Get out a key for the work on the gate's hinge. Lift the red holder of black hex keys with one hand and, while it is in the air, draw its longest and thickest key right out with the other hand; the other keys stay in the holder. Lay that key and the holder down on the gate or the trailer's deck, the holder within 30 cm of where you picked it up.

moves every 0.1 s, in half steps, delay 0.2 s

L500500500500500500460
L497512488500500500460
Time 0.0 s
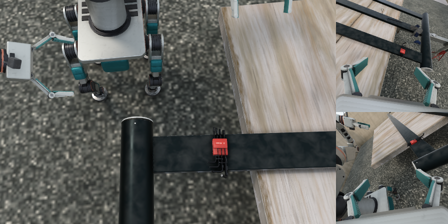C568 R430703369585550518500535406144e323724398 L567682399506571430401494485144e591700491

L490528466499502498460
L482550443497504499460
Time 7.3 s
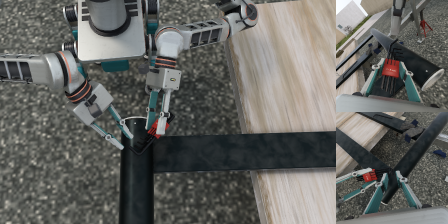C568 R468716316546580462437500423028e362687370 L490729332483549414441565548048e565726434

R523542485
R519532485
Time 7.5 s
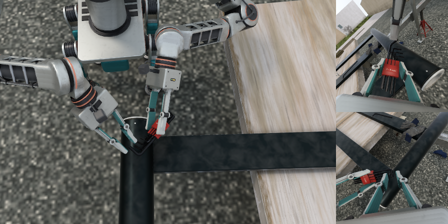C568 R471719314546580461436500423028e365688371 L490728332483548414441565548048e565726434

R511518491
hold
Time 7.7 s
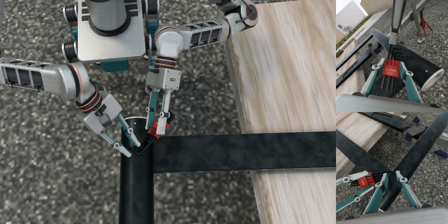C568 R472722313546580461436499423028e366689371 L490729332483549414441565548048e565726434

hold
R500502500
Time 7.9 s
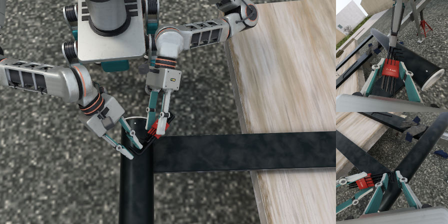C568 R473724312546579461436499423028e367690371 L490728332483548414441565548048e565726434

hold
R500500500500500500472
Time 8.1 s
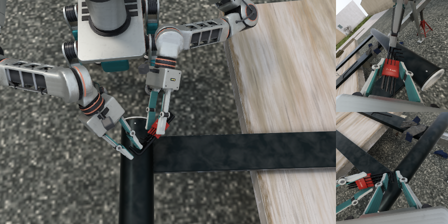C568 R473724312546579461436499423028e367690371 L490728332483548414441565548048e565726434

hold
hold
hold
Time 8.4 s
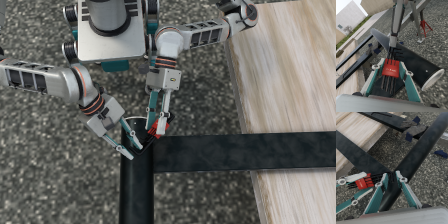C568 R473724312546579461436499423028e367690371 L490728332483548414441565548048e565726434

hold
hold
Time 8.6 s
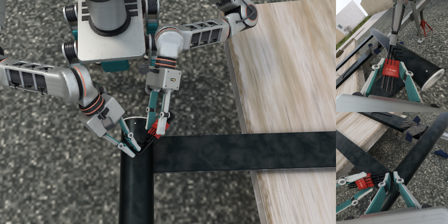C568 R473724313546579461436499423008e368690371 L490728332483548414441565548048e565726434

L500500500500498500500
hold
hold
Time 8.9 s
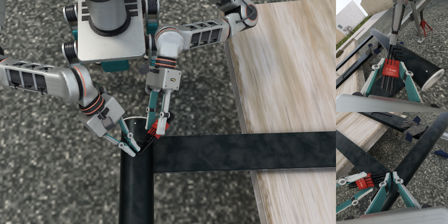C568 R473724313546579461436499423008e367690371 L490728332483548414441565548048e565726434

hold
R488498486
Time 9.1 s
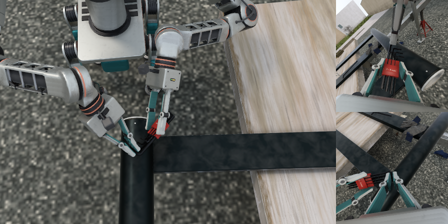C568 R473724312546579461436499423008e367690371 L490728332483548414441565548048e565726434

R475498469
R457498445
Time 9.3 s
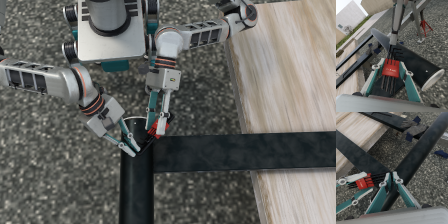C568 R473724312546579461436499423008e367690371 L490729332483548414441565548048e565726434

R446498432
R438498424
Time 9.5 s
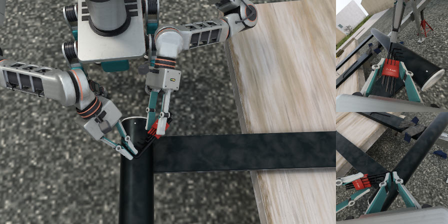C568 R470724308546580461436499423008e366690371 L490729332484548414441565548048e565726434

R437498422
R443494420
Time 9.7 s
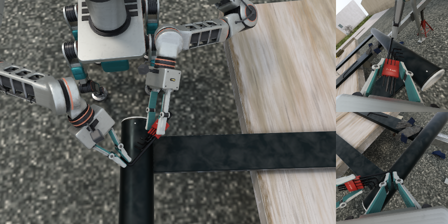C568 R464724301546580461436499423008e364689371 L490729332484548414441565548048e565726434

R450488420
R463482426
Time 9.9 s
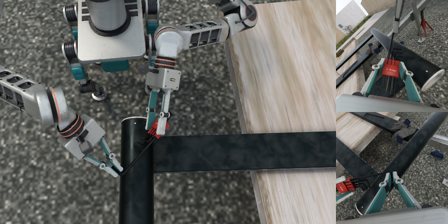C568 R460724296546580461436499423008e363688371 L490729332484548414441565548048e565726434

R476480437
R489486462
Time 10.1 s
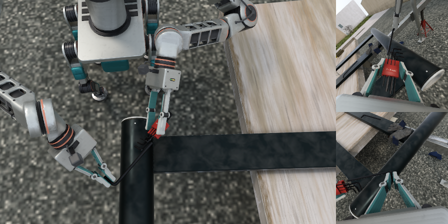C568 R455722287546580461436499423008e365685370 L490729332484548414441565548048e565726434

R495492482
hold
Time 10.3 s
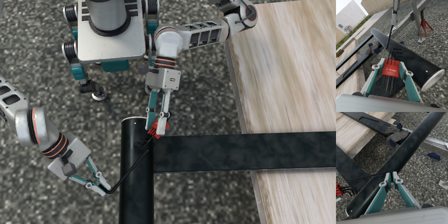C568 R454721283546580461436499423008e367683370 L490729332484548414441565548048e565726434

hold
hold
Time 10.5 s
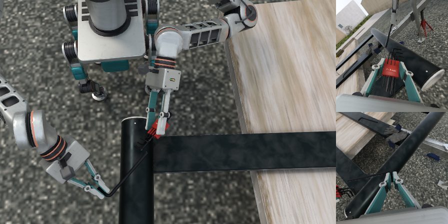C568 R453721282546579461436499423008e367683370 L490729332484549414441565548048e565726434

R519498504499502498500 L525502498502494506500
R542498509498502497500 L549508494504486514500
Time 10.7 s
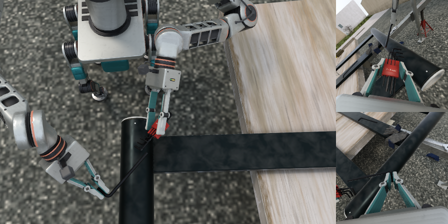C568 R453720282546579461436499423008e367683370 L490729332484549414441565548048e565726434

R567504518497504495500 L580516491508478523500
R579510529497506495500 L598522489511474528500
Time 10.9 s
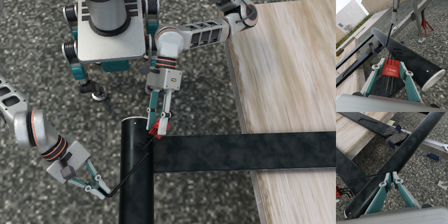C568 R456720282547579460436499423008e369683370 L493729331485549414437562546048e566726435

R582522542494508494500 L611522487511470531500e538484547
R582532549494508494500 L614522488511470531500e535484546
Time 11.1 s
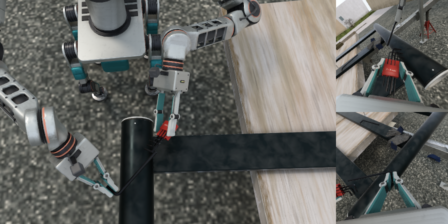C568 R463721285547578458434499425008e373684370 L502731330487551415428555543048e570724439

R579540556493506493500 L615522487511468531500e530484542
R576542558495506492500e520536513 L614522485511468531500e529482536
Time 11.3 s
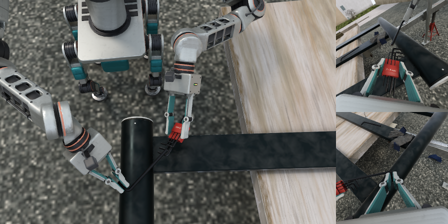C568 R470724289547576455432499426008e375687371 L512733329490553416420546538048e573723443

R576544561495506492500e520524508 L613522486511468531500e526480533
R574544562495506492500e523512506 L613522486511468531500e524480530
